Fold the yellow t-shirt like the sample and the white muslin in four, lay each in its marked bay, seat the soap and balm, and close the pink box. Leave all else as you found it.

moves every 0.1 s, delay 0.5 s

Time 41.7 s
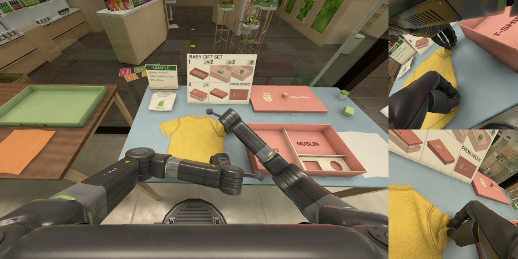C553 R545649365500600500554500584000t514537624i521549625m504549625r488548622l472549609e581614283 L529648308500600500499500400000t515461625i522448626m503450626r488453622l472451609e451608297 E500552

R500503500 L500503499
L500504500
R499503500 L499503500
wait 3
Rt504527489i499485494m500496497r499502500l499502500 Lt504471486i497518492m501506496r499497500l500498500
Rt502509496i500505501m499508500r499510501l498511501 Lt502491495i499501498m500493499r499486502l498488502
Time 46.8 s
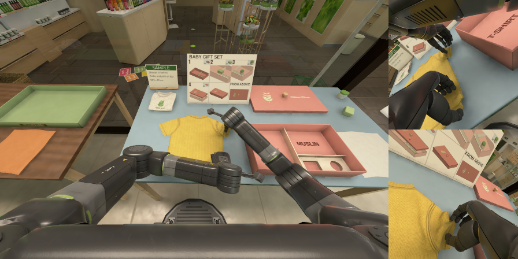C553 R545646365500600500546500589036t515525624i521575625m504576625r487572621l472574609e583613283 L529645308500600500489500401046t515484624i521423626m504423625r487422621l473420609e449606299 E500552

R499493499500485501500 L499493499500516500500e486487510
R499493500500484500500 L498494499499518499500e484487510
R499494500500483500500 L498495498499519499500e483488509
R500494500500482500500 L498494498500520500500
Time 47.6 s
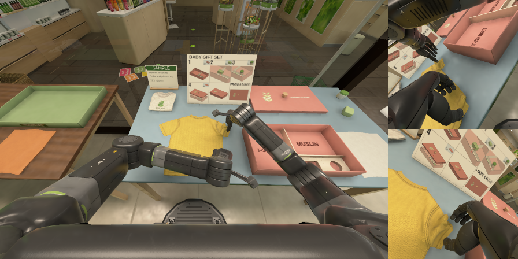C553 R544639365500600499512501599045t515517624i521577626m504577625r487578621l472579609e593608282 L529639307500600500453499412046t515484624i521423625m504423625r487422621l473420609e439598306 E500552

R500499499500482500500 L499499499500519500500
R499500499500483500500 L499500499500518500500e490485507
R499500500500484500500 L500501499499517500500
R499502499500484500500 L499501499499516499500
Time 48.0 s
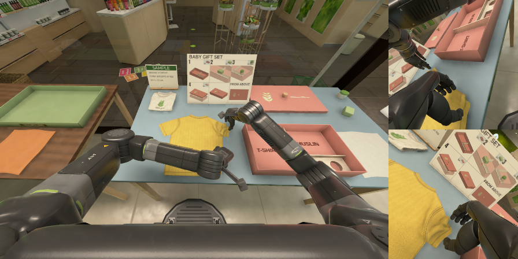C553 R544637365499600499486501599045t515517624i521577626m504577625r488578621l472579609e598604282 L528637307499600500430500429046t515484624i521423625m504423625r487422621l473420609e433593308 E500552

R500501500500484500500 L499501498500515500500
R500501499500484500500 L499501499500515500500
R499501499500485501500 L500501499500515500500
R499502499500486501500 L500502499500514499500
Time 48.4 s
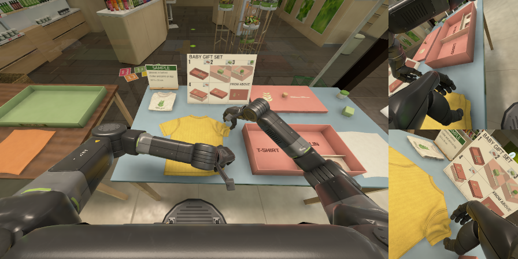C553 R544636365500600500462500593045t515517624i521577626m504577625r488578621l472579609e601601282 L528636306499600500414500449046t515484624i521423625m504423625r487422621l473420609e429587311 E500552

R499502499500487500500 L499502499500513500500
R499502499500487500500 L499503499499512500500
R499503499500488500500 L499502499499512500500e500487505
R499503500500489500500 L500503499500511500500
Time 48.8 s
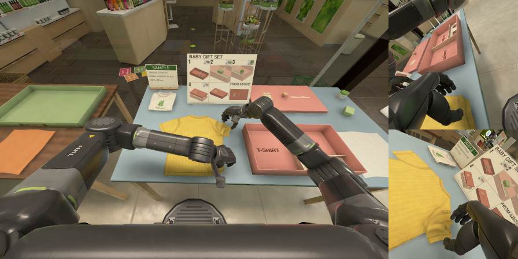C553 R544636365500600499445500583045t515517624i521577626m504577625r488578621l472579609e602599283 L528636306499600500406499466046t515484624i521423625m504423625r487422621l473420609e428584312 E500552

R499503499500490500500 L499503499500510500500
R499502499500490500500 L499503499500509500500
R499503499500491500500 L499503499500508499500
R499503499500492500500 L500503499500507499500
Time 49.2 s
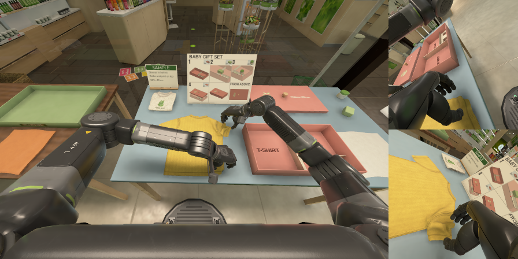C553 R544637365500600499430500572045t515517624i521577626m504577625r488578621l472579609e603598284 L528637305499600500401499484046t515484624i521423625m504423625r487422621l473420609e427580313 E500552

R500503499500495500500
L500501500500502500500
hold
hold
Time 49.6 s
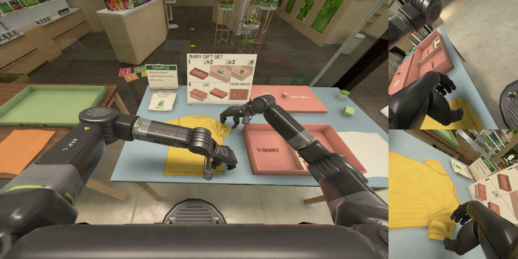C553 R544638364500600499421500561045t515517624i521577626m504577625r488578621l472579609e602597285 L528637305499600500400499498046t515484624i521423625m504423625r487422621l473420609e427577315 E500552

R500503499500498500500t500502501i500496500m500497500r500497500l500497500 L500504499t500497500i500502500m500502500r500503500l500503500
R500507498500495500500t500504501i500494500m500495500r500495500l500495500 L500507499t500495500i500504500m500505500r500505500l500505500
R501510497500493500500t500505500m500495500r500495500l500495500 L500510499r500505500l500505500
R501512496501492500500t500501500m499500500r500496500 L501511500t500496500i500504500m500504500r500504500l500504500
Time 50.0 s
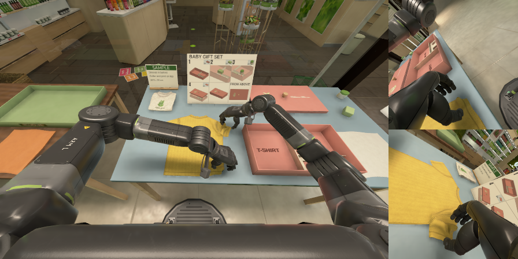C553 R544638364499600499416500554045t515517624i521577626m504577625r488578621l472579609e601597286 L528638305500600500400500505046t515484624i521423625m504423625r487422621l473420609e428576315 E500552

R501513496501491500500t500508499i500495499m500498500 L501513500t500501500i500499500m499500500
R501513496501490500500t500501500i500499500 L501514499t500493499i500503500m500502500
R501513496500491500500t500505499i500497499 L501514499t500499500i500501500m500501500r500501500
R501512496500491499500t500499500i500502500 L501513500t500495500i500502500
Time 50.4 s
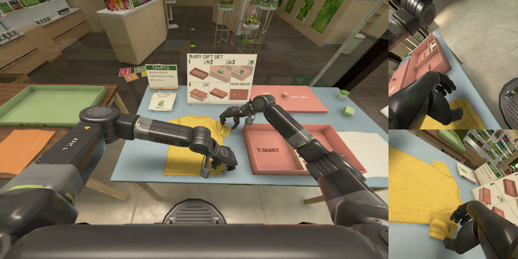C553 R544640364499600499414500551038t515519625i521572626m504573625r488574621l472575609e601597286 L528640305500600500400500505040t515481624i521426625m504426625r487426621l473424609e428577315 E500552

R501511496500493499500 L501511500t501485497i500508499m500505499
R501508497500494500500 L501509500t500498500i500501500m500501500
R501506498500496500500 Lt500505501m500499501
L500503500
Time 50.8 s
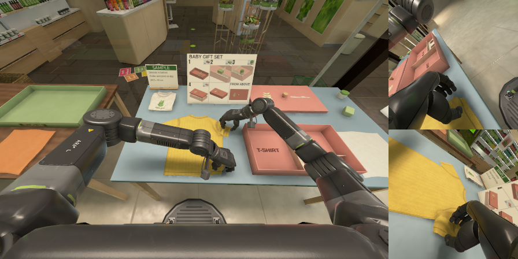C553 R545644363499600500408499540031t515524624i521569625m504571625r488571621l472574609e600598286 L529644305500600500400500505033t515477624i521428625m504429625r487429621l473427609e429580314 E500552

Lm500499500
hold
hold
hold
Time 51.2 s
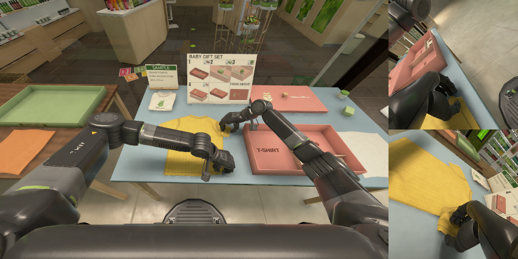C553 R545648362500600500405500531031t515524624i521570625m504571625r488571621l472574609e599599286 L529648305500600500400500505023t515470623i521432625m504431625r487429621l473427609e430582313 E500552

L499501499
R499502500 L499502499
R499503500 L499504499
R499504499 L499504500
R500504499 L499504500
R500504499 L499505500t500501500
R500504500i501500500
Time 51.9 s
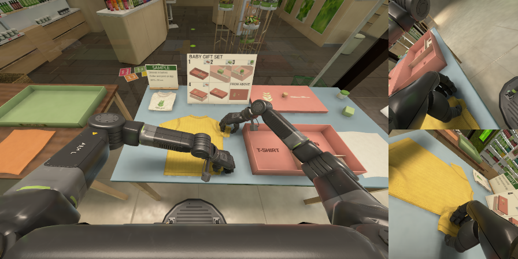C553 R545648362500600500405500530031t515524624i521570625m504571625r488571621l472574609e599599287 L529648305500600500400500505031t515476624i521430625m504430625r487429621l473427609e430582313 E500552

R500505500 L499504499
hold
R500504499
R500504499 L499503500500500500500
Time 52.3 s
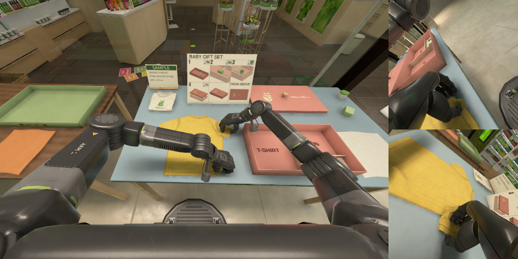C553 R545650362500600500405500530032t515524624i521570625m504571625r488571621l472574609e598599287 L529649306500600500400500505031t515476624i521430625m504430625r487429621l473427609e430583313 E500552

hold
Rm499500501
Rt500502500i500499500m499498500r500498500l500497500 Lt500499500i500501500m500502500r500502500l500503500
Rt500504500i500496500m500496500r500495500l500495500 Lt500496500i500503500m500505500r500505500l500505500
Rm500496500l500495500 Ll500505500
Rt500504500i500496500m500496500r500495500l501495500 Li500504500m500505500r500505500l500505500
Rt500503500i500496500m500496500r500495500l501495500 Lt500496500i500503500m500505500r500505500l500505500
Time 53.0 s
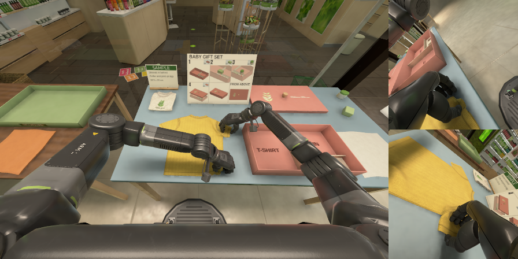C553 R545650362499600501405499530031t515524624i521570625m504570625r488571621l472574609e598600287 L529649306500600500400500505031t515476624i521430625m504430625r487429621l473427609e430583313 E500552

Rt500503500i500496500m500496500r500495500l500495500 Li500504500m500505500r500505500l500505500
Rt500503500i500496500m500496500r500495500l500495500 L500504499t500496500i500504500m500505500r500505500l500505500
Rt500503500i500496500m500496500r500495500l500495500 Lt500495500m500505500r500505500l500505500
Rt500503500i500496500m500496500r500495500l500495500 L500503499i500504500m500505500r500505500l500505500
Rt500504500i500496500m500496500r500495500l500495500 Lt500495500i500504500m500505500r500505500l500505500
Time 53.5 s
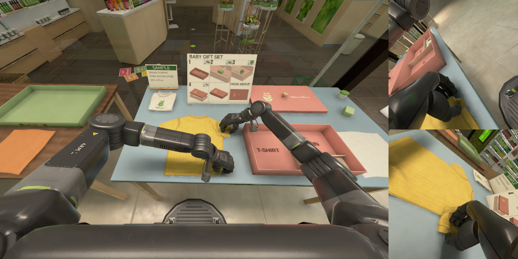C553 R545650362499600501405499530022t515528624i521566625m504565625r488565621l472567609e598600287 L529649306499600500400499505024t515474624i521434625m504436625r487435621l472434609e430583313 E500552

Rt500504500i500496500m500496500r500495500l500495500 Lt501494500i500504500m500505500r500505500l500505500
Rt500504500i500496500m500496500r500495500l500495500 Lt501494500i500504500m500505500r500505500l500505500
Rt500504500i500496500m500496500r500495500l500495500 Lt501494500i500504500m500505500r500505500l500505500
Rt500504500i500496500m500496500r500495500l500494500 Lt500493500i500504501m500505500r500505500l500505500
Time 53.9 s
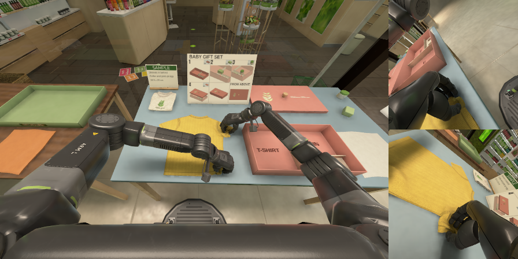C553 R545650362499600501405499530015t515531624i521562625m504561625r488560622l472561609e598600287 L529649306499600500400499505017t515472624i521438625m504442625r487441622l472440609e430583313 E500552

Rt500505500i500496500m500496500r500495500 Lt500493499i500504500m500505499r500504500
Rt500505500i500495500m500496500 Lt500497499i500506499m500504499
Rt500506500i500494500m500495500 Li500507499
Rt500508500i500497500m500494500
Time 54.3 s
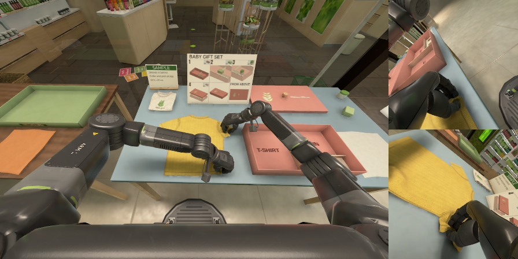C553 R545650362499600501405499530006t515536624i521557625m504556625r487553622l472555609e598600287 L529649306499600500400499505007t515467625i521443625m504448626r487447622l472446609e430583313 E500552

Rt500510497i499495498m500497499 Lt501495499i500501500
Rt502523491i499487495m501494496 Lt502484495i499505498m501506497
R501505499t503536484i498480491m502489494 Lt503473489i499511494m501509495
R501504499t504539482i498478490m502487494 Lt505465484i498516492m501511494
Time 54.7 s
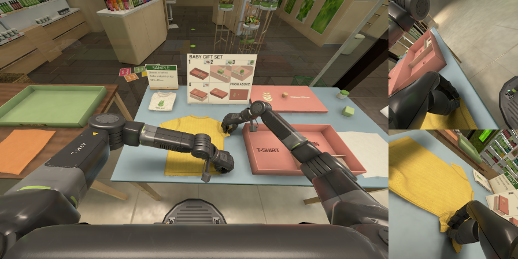C553 R545650362499600501405499530001t515538625i521554626m504553625r487548622l472549609e598599287 L529649305500600500400500505000t514464625i521448626m504450627r487452622l472451609e430583313 E500552

Rt503538483
Lt504467485i497515493
Rm496487494
Li497516492
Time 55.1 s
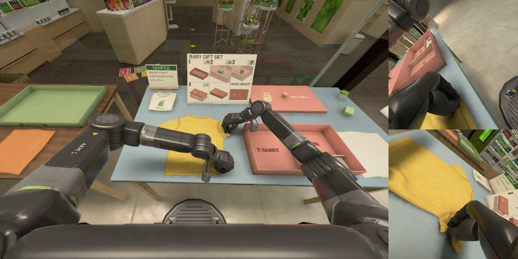C553 R545650362500600501405499530000t515539626i521553626m503551626r487547622l472549609e598599287 L529649306500600500400500505000t514465625i521450625m504451626r487453622l472451609e430583313 E500552

R500504499i498478490
Li499517492
hold
hold
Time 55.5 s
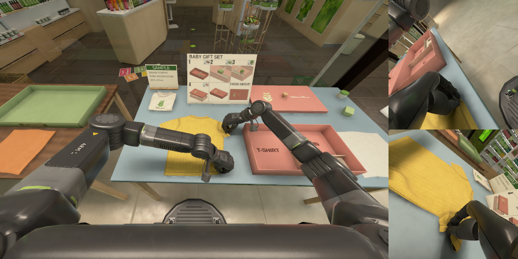C553 R545649362500600501405499530000t517541626i521553626m509552627r487547622l472549609e598599287 L529649306500600500400500505000t515462625i522449625m504451626r487453622l472451609e430583313 E500552

R498501499 L499502500
R497497499500499499500 L498501500
R495494500500498499500 L497500500499500499500
R493491501500498498500 L497499500500500498500
R491490500499497498500 L496498500500500497500
R491489500499497498500 L496497499500500497500
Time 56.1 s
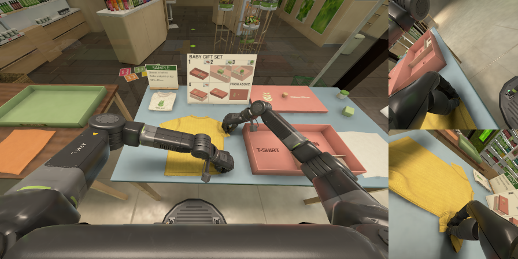C553 R545649362500600500405500530000t517541626i521553626m507552627r487547622l472549609e598599287 L529649305500600500400500505000t514461624i519448625m503451626r487453622l472451609e430583313 E500552

R490489500500497498500 L496497499499500497500
R488490500500497497500 L496497499500500497500
R486491501500496497500 L494498500500500496500
R485491501499496496500 L493498500500500495500
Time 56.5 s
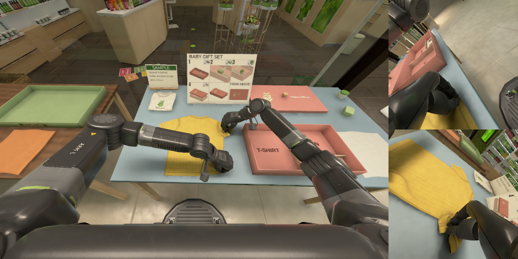C553 R543646362502600500404502527000t517541626i521553626m507552627r487547622l472549609e598598288 L528648305502600500400502505000t514461624i519448625m503451626r487453622l472451609e428583312 E500552

R483492501499495496500 L492498500500500494500
R481492501500495495500 L492497500500500493500
R478492502500494494500 L491498500500500493500
R477493502499494493500 L491498500500500492500
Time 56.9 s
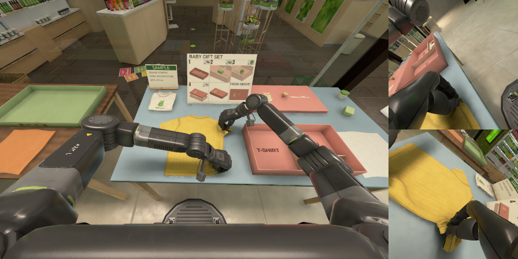C553 R539642362505600500403505523000t517541626i521553626m507552627r487547622l472549609e595596292 L527647305506600500400506505000t514461624i519448625m503451626r487453622l472451609e424583312 E500552

R476495502499494493500 L491499499500500492500
R476498501499495493500 L490500500499500491500
R476499501499495493500 L490501499499500492500
R478501502499495493500 L491501500500500492500
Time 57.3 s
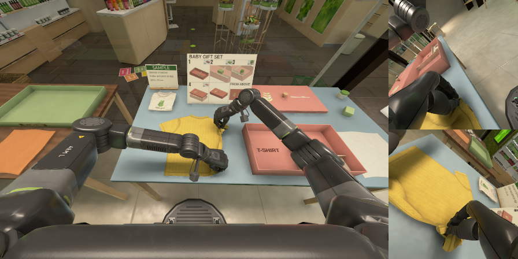C553 R532638363512599500402512516000t517541626i521553626m507552627r487547622l472549609e590594297 L524645306515599500401515505000t514461624i519448625m503451627r487453622l472451609e418584309 E500552

R478504502499494493500 L492502500500500492500
R479507501499494494500 L491502500500500492500
R479509501499495494500 L492503499500500492500
R480510501499495494500 L492503500500500493500e491494497
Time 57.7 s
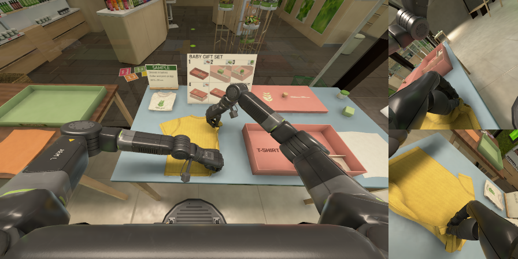C553 R524637364520598499403520509000t517541626i521553626m507552627r487547622l472549609e584592302 L522645306525597499403525505000t514461624i519448625m503451627r487453622l472451609e412584307 E500552

R481511501498495494500 L494503500500500494500e489510488
R482511501498495494500 L493503500500500494500e484526476
R483513501498496495500 L493505499500500494500
R484512501499496495500 L493504500500500494500
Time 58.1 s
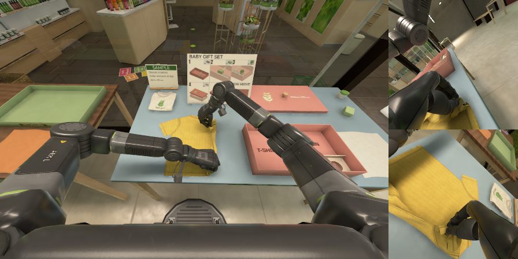C553 R515639364530595499405530501000t517541626i521553626m507552627r487547622l472549609e571590308 L518645306536593499407536505000t514461624i519448625m503451627r487453622l472451609e406583305 E500552

R486511501499497496500 L495504500500500494500
R488510501499497496500 L496504500500500495500
R493507500 L497503499
hold
